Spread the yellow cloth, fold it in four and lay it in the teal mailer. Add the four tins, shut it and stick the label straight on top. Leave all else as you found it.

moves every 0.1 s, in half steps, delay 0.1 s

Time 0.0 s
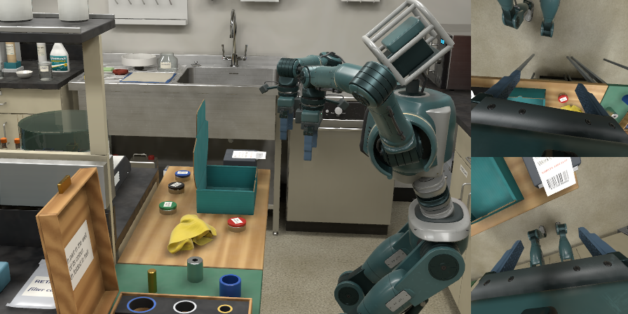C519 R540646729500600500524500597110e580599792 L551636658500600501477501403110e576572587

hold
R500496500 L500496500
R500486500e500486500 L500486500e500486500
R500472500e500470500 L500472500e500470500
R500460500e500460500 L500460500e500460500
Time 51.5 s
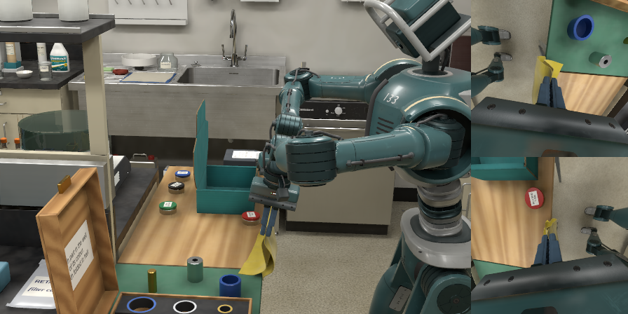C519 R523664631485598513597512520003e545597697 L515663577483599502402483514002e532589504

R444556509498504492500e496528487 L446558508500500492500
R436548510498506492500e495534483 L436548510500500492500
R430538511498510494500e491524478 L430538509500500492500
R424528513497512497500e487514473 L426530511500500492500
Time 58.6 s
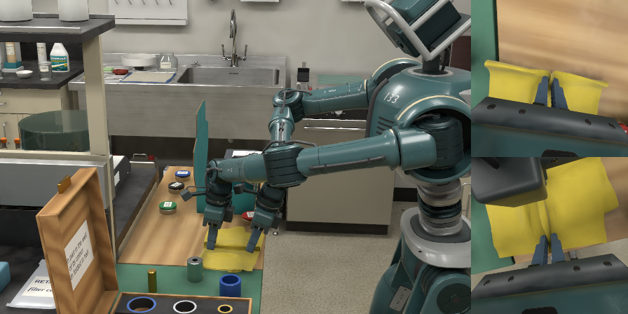C519 R509687606469595504513500599009e536606673 L482686610486599502513500599008e525606547

hold
L502508499
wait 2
R500480500 L502480499501500497500
R500452500499498498500 L499452498501498496500
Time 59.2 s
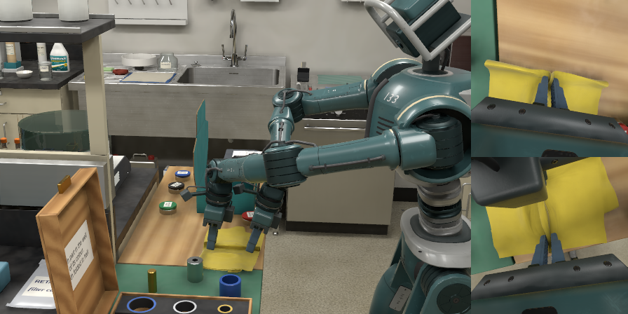C519 R509687606469595504513500599009e536606673 L482686609486599502513500599008e525606547

R500434500499496496500 L497432499499496496500
R501430502499496496500 L499428498499494496500
R502430506499492498500e500452519 L499428496499492496500
R502430508501486497500e502452520 L500430492499486496500e496460489
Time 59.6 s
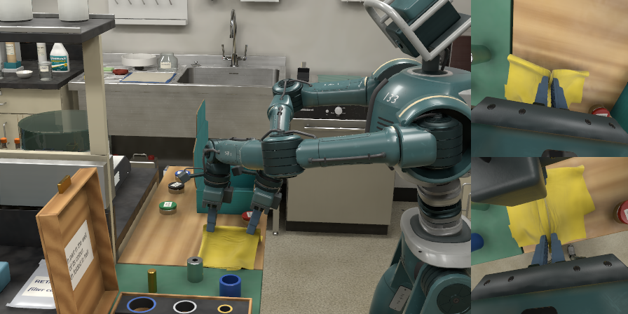C519 R509672606471596502510501599009e536600676 L482671609489599501510500600008e523600545

R505430509501476497500e506458527 L507432487501478496500e496458487
R512434511501468496500e512460532 L516434483502468493500e497462478
R521442514502458493500 L530442476501458489500
R527450519502448493500 L539448471503450489500
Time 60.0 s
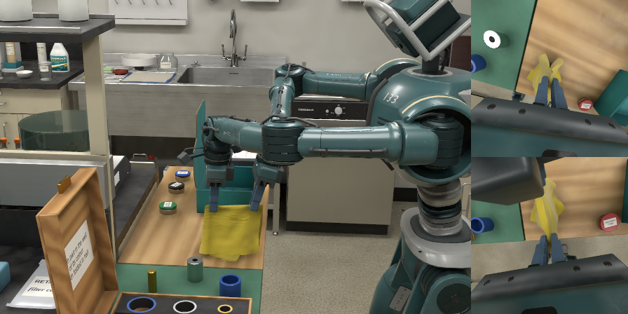C519 R511657609474597497489500599009e537590682 L484656606493600500489499599007e523591541

R531456520505442494500 L547458471503444489500
R531458520507438496500 L554462471505440490500e507474448
R530464516508436500500 L560464471506438494500
R527468513509438503500e515476521 L563466472510438497500
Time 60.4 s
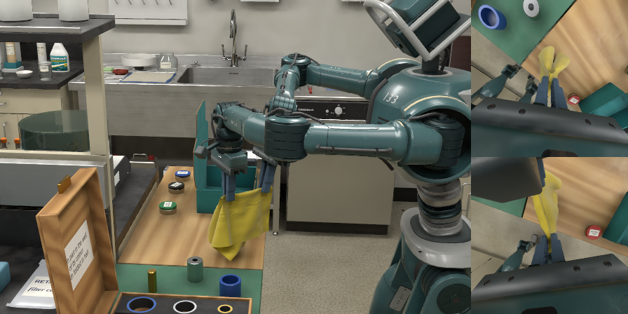C519 R518647613481598491447498585009e542584691 L496647599500600503448498585004e524586530

R524470511512440505500e512470513 L566468475511438503500
R522474510513440507500 L570472476513436507500
R522474510512440511500 L573472477513436508500
R521472508512438511500 L571470480513436508500
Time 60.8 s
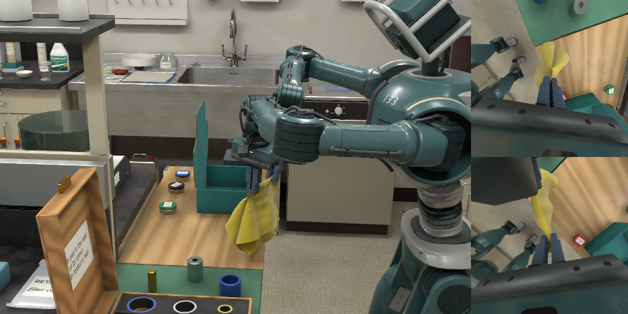C519 R523641616481598490415489551008e545579695 L511640594493599511415489551003e528581516

R519474509514440510500 L567472481513440508500e520472462
R517476507511448509500 L559478480511446507500
R510488505506468506500 L536488487506466505500
hold
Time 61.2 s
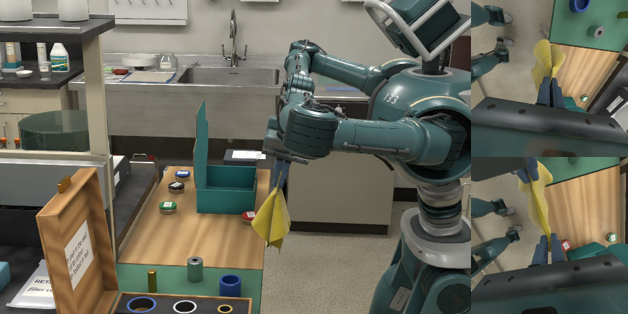C519 R527635617479597489403480511003e547575698 L525634590481597514403479511003e532575507

R498500501
hold
hold
hold
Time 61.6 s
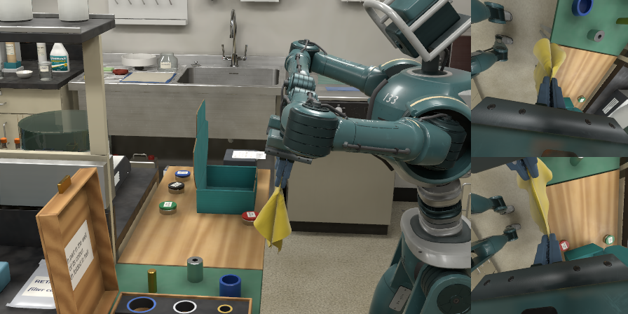C519 R527635617478597489403479509003e548575698 L525634589481597514403479509003e532575507

hold
hold
B501499500
B502496500
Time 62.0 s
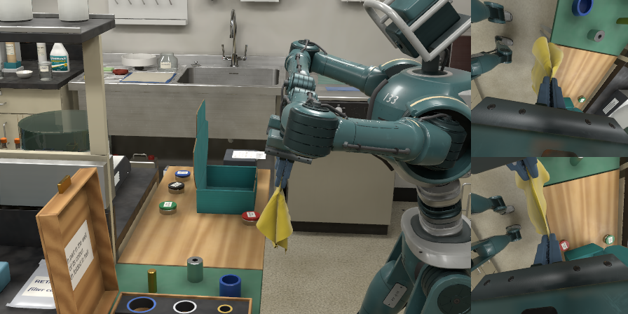C519 R527635617478597489403479509003e547575698 L525634590481597514403479509003e532575507

B503491500
B504487500
B506484500
B507481500
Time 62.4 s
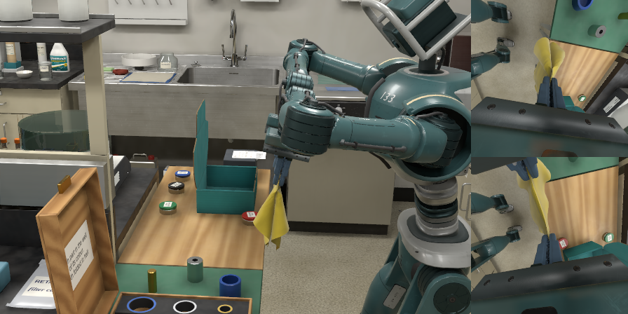C519 R526635622478597489403479509003e547575702 L524634594481597514403479509003e531575510

B508478501
B510475501
B511473500
B511470500
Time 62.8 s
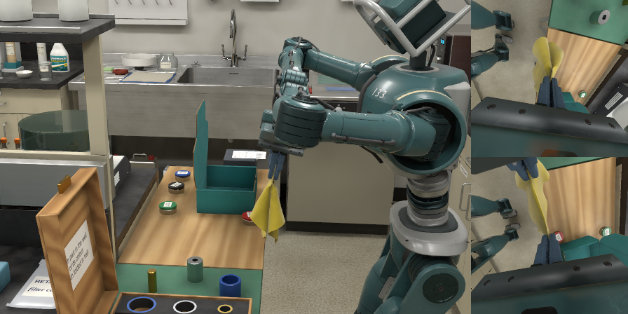C519 R523635632478597489403479509003e543575711 L521634604481597514403479509003e529575520

B512468500
B513466501
B514465501
B514463500
